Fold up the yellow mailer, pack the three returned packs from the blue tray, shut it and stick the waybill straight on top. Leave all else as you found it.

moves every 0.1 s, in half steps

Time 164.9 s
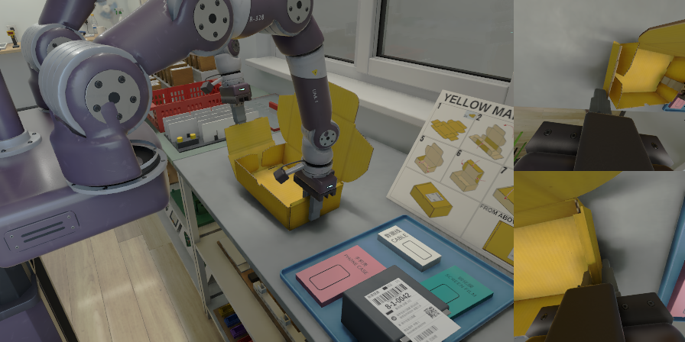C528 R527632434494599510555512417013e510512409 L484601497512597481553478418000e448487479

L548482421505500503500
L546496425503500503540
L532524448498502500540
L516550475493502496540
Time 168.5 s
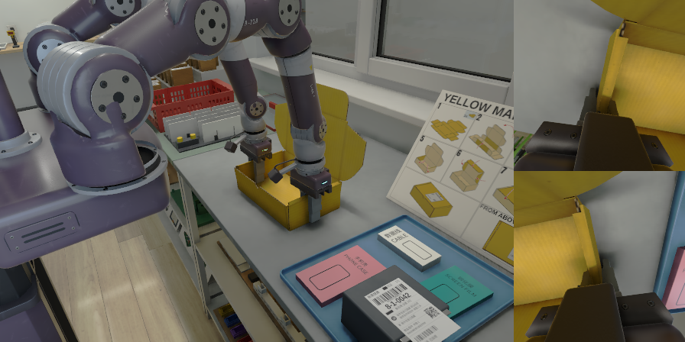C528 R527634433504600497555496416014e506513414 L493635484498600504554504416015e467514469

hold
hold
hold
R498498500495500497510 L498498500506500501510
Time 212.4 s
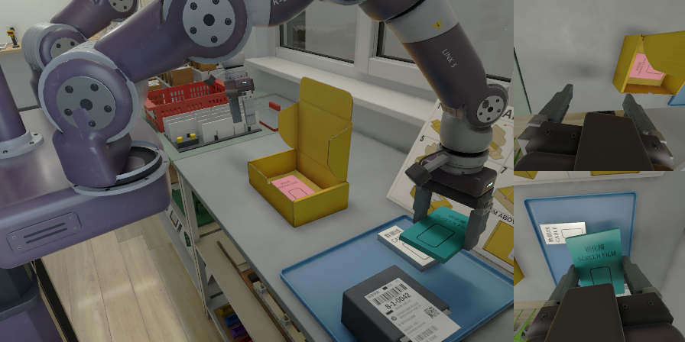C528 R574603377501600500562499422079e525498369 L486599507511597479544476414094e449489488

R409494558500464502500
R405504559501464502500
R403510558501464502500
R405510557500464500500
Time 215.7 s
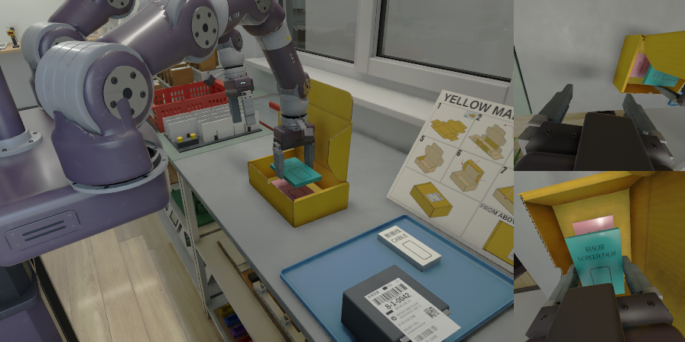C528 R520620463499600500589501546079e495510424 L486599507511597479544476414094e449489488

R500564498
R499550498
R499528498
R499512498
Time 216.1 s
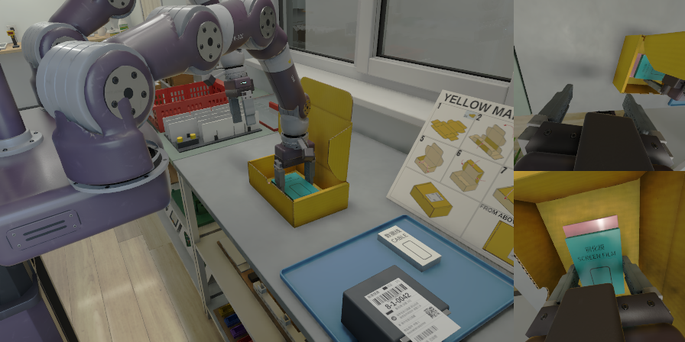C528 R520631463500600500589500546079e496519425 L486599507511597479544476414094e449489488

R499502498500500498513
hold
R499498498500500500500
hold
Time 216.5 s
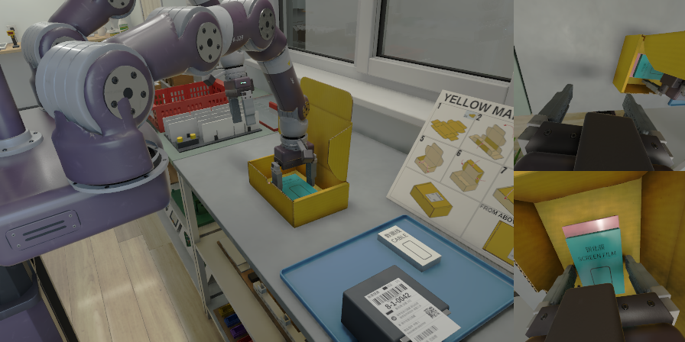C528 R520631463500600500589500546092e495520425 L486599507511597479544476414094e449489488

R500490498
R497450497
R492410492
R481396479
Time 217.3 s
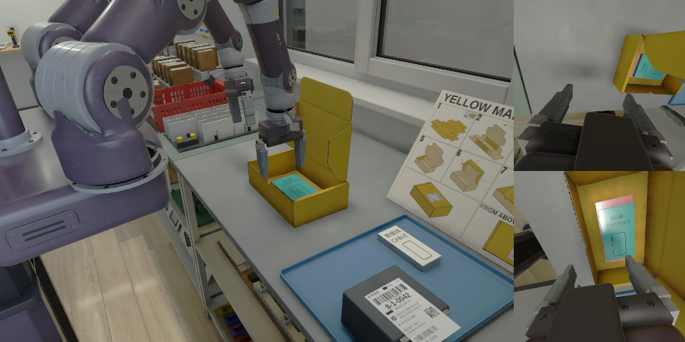C528 R511609450501600501589499546092e491492418 L486599507511597478544476414094e449489488

R501500389498498501495
R524500388
R539498392498498501495
R549498395
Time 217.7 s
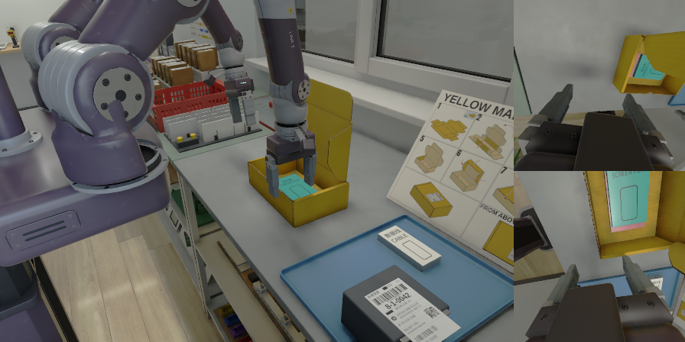C528 R517609424500600500588500547083e498486408 L486599507511597478544476414094e449489488

R558496401500500500496
R574492419
R588488437498498500497
R602486455
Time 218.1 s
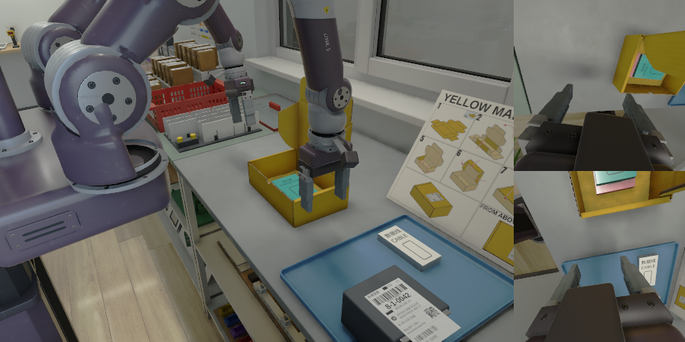C528 R533607409499600501588500548076e508486395 L486599507511597479544476414094e449489488

R608484471499500498496
R611482476499500498500
R611482478
R611484478
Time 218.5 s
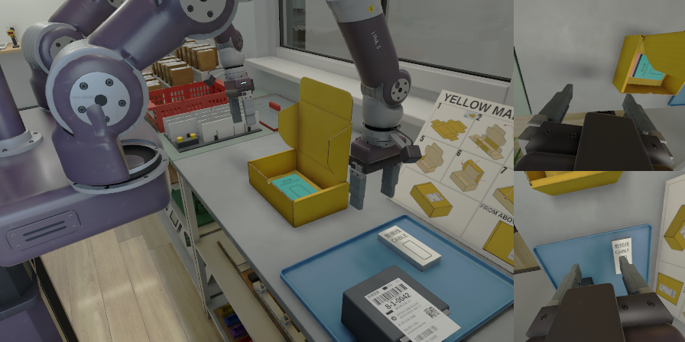C528 R554604405500600500588500548072e516490387 L486599507511597479544476414094e449489488

R608492480500498498500
R591524483
R567558486500498498497
R535580492
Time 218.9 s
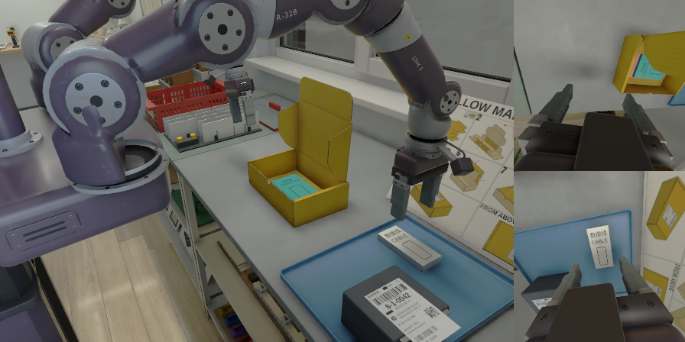C528 R574611401499600500587501549069e525505384 L486599507511597479544476414094e449489488

R511580497
R498550500
R496518499
hold
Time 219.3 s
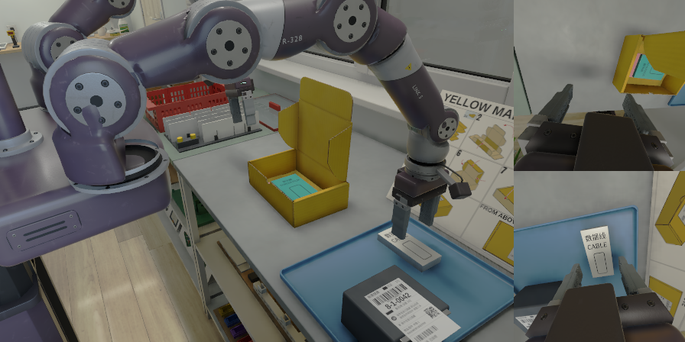C528 R575620401500600500587500549069e527515384 L486599507511597479544476414094e449489487

hold
hold
hold
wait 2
R496496499
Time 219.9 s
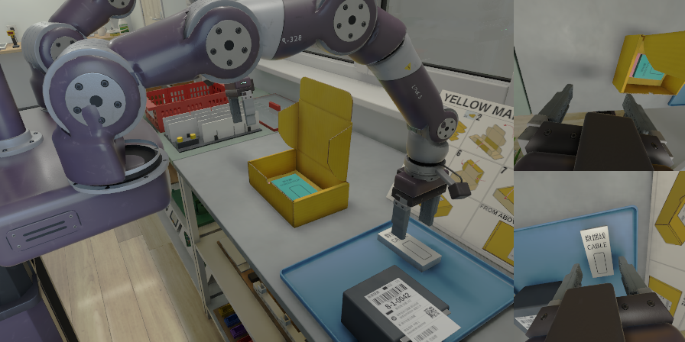C528 R575620401500600500587500549069e527515384 L486599507511597479544476414094e449489488

hold
hold
hold
R498526501500502500500
R497552503
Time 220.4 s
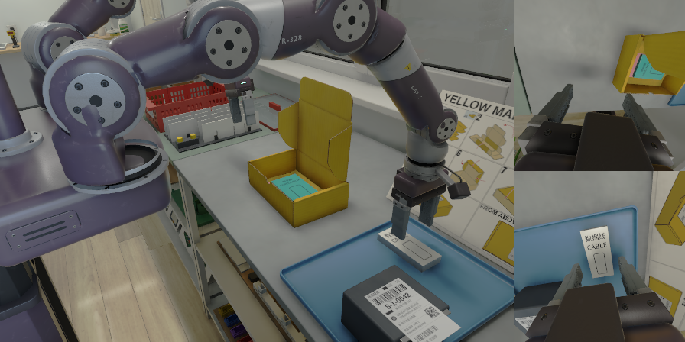C528 R575622401500600500587500549069e527516384 L486599507511597479544476414094e449489488

R497558503
R498546501
R496534499
R497520497
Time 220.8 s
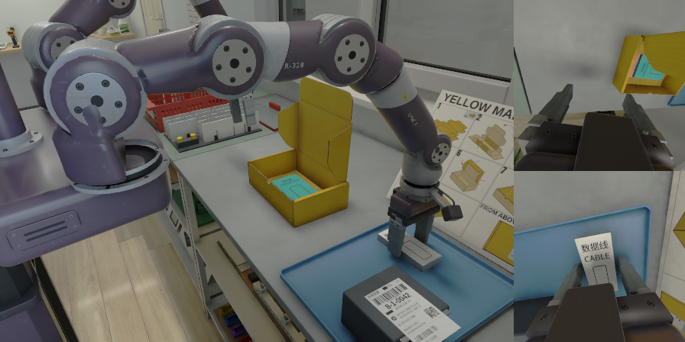C528 R574633402500600500587500549069e528526385 L486599507511597479544476414094e449489488

hold
R498500500
hold
R498498500500500500480
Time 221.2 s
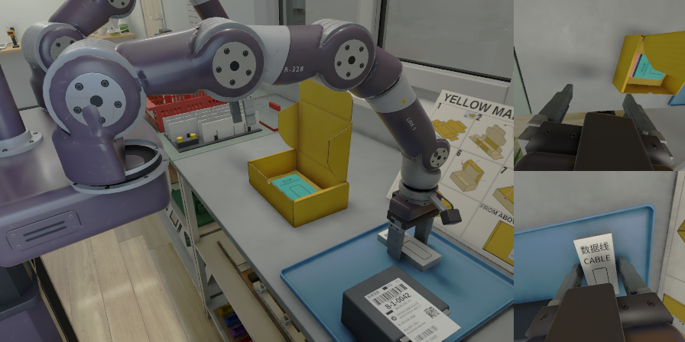C528 R574634401500600500587500548069e528527385 L486599507511597479544476414094e449489488

hold
hold
hold
R498490500
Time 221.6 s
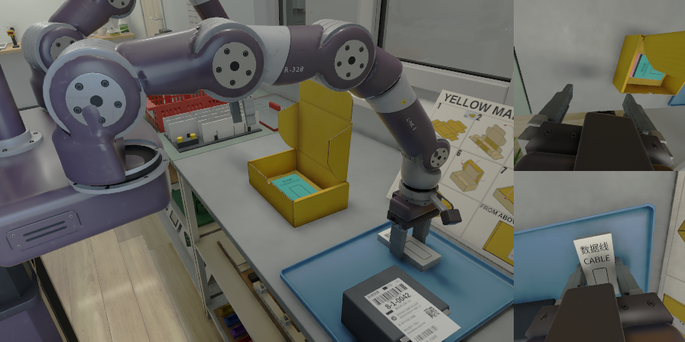C528 R574634401500600500587500548054e528527385 L486599507511597479544476414094e449489488

R496452501
R492412500500500500490
R487392501
R483390502
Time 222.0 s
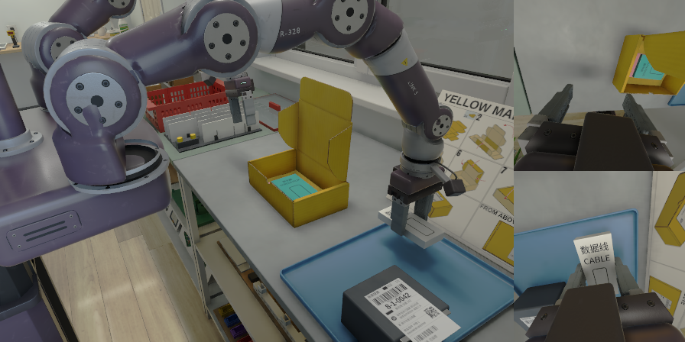C528 R573616402501600501587499548053e526513385 L486599507511597479544476414094e449489488

R466400504
R447418507500502502500
R421454511
R401486517
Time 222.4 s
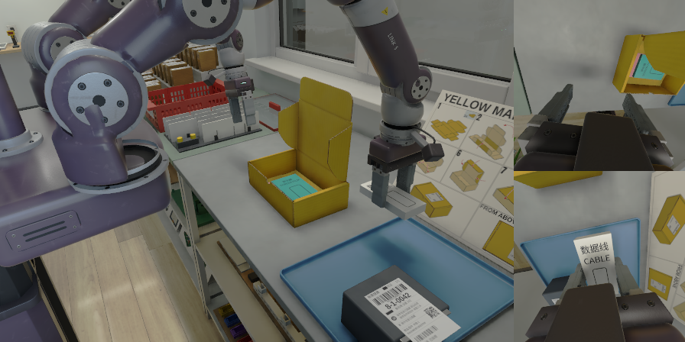C528 R563603403501600500588499548053e519494386 L486599507511597479544476414094e449489488

R391506516
R391514516
R393516517500500502500
R392516518e472482538 Le500502500
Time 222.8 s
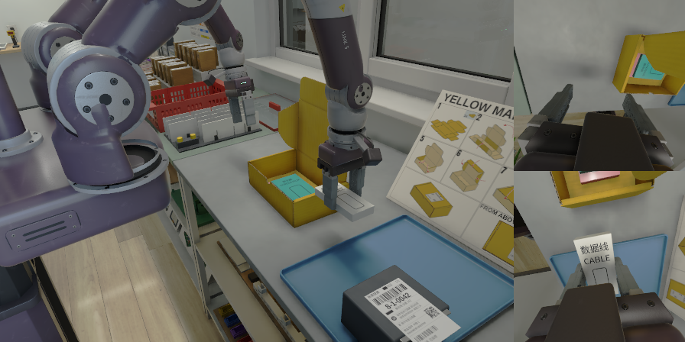C528 R537606408501600500588499548053e511487391 L486599507511597479544476414094e449489488

R398512528500502502500
R404510544
R420508565
R436502583
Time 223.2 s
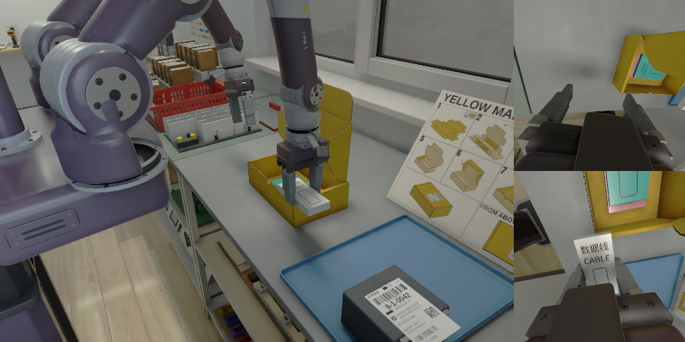C528 R520608417501600499588500547053e503485402 L486599507511597479544476414094e449489487

R448500592
R453500598
R462502602502502500500
R478504604
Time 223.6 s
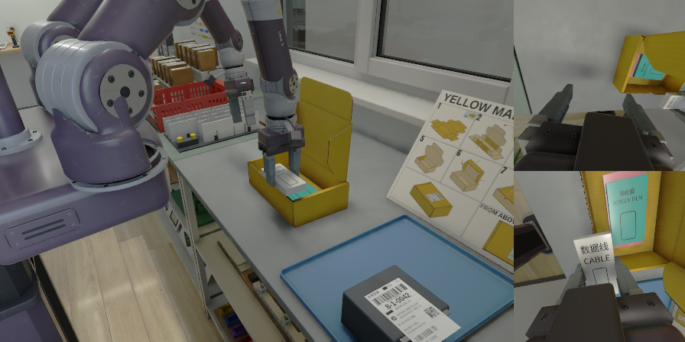C528 R510609441500600499589500546053e493488414 L486599507511597479544476414094e449489487

R506510598
R533514591
R546516580
R548516565
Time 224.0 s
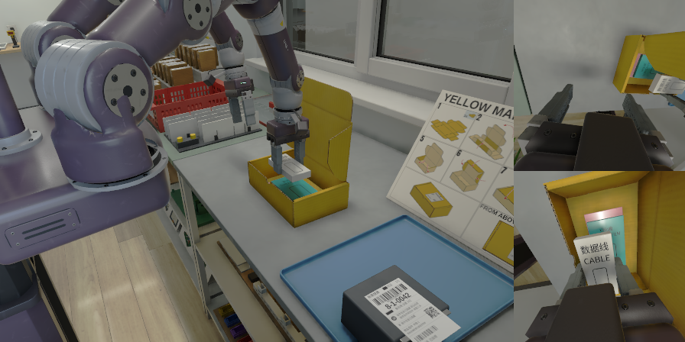C528 R516612458500600499589501546053e492500422 L486599507511597479544476414094e449489487

R530508536
R512502511
hold
hold
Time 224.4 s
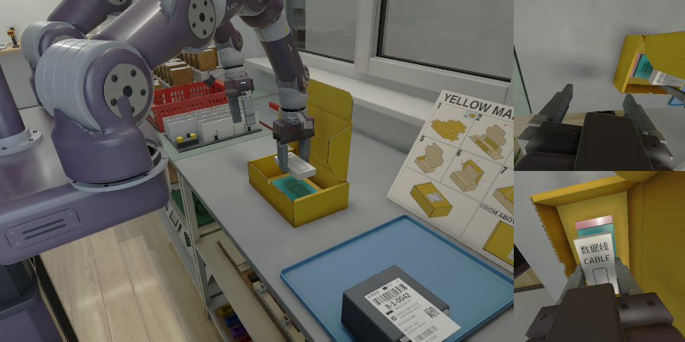C528 R520613462500600500589500546053e494504423 L486599507511597479544476414094e448489487

hold
hold
R500498498
R501498496
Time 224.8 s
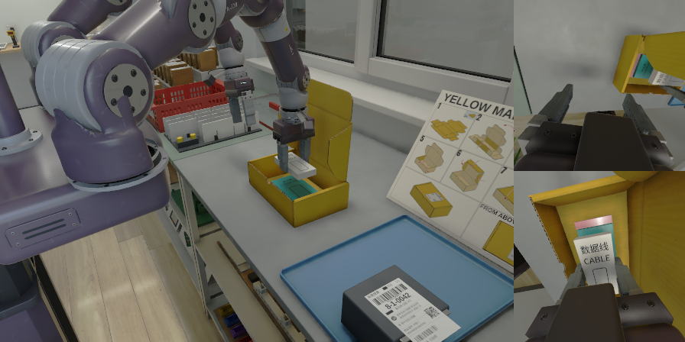C528 R520613463500600500589500546053e494505423 L486599507511597478544476414094e448489487

R501498496
hold
hold
R499522498
R499546498
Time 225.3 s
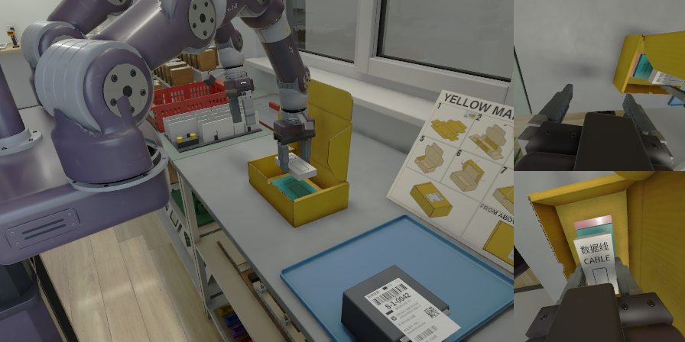C528 R520615462500600500589500546053e494506423 L486599507511597479544476414094e448489487

R500554498
R500550498
R499540498
R499526498
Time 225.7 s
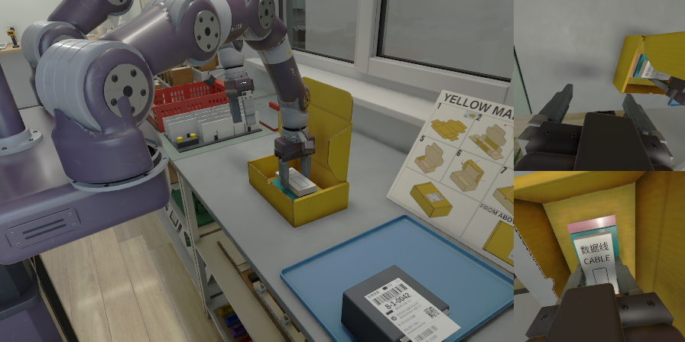C528 R520626462500600500589500546053e495516425 L486599507511597479544476414094e448489487

R499510498
R499502498500500500514
R499500496
hold
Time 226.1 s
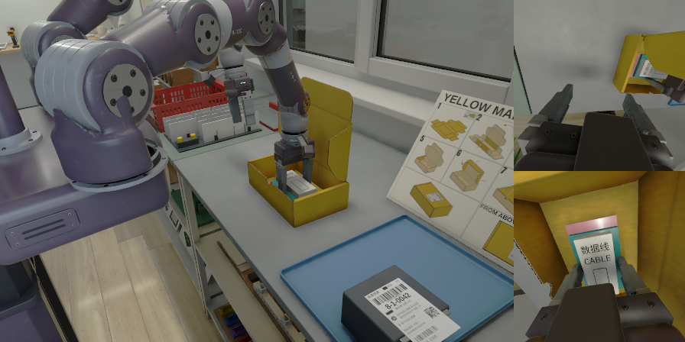C528 R520628462500600500589500546067e495517425 L486599507511597479544476414094e449489487

hold
R499490498
R497450497
R495408497 L499498498500500500466
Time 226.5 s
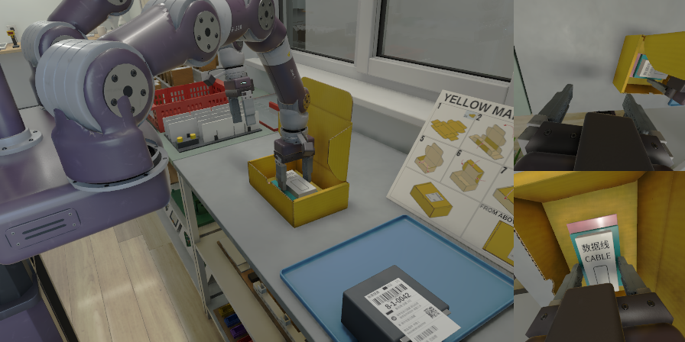C528 R520624462500600500589500546067e495513424 L486599507511597478544476414094e448489487

R495388495
R497384497500500498505 L499496498500500500460
R502386499503502488500 L499496496500500500470
R508386502506502477504 L502502492500500498470
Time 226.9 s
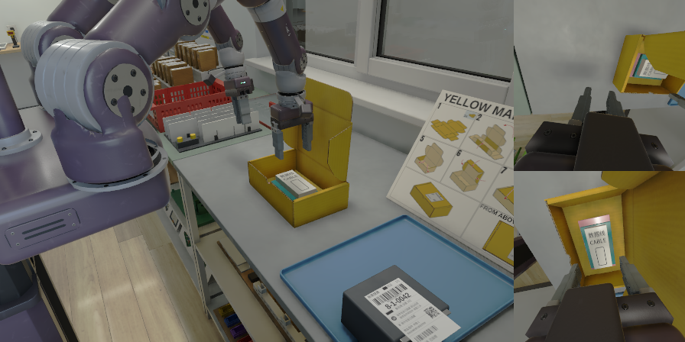C528 R519600462504600502589495545072e491493420 L486599507511597478544476414030e448489488

R510384502508502469500 L509520463502500492500
R509384504508502469500 L519538433503500486491
R512384503506502468500 L522546419504500484500
R516390504506502467500 L522546421502500484500
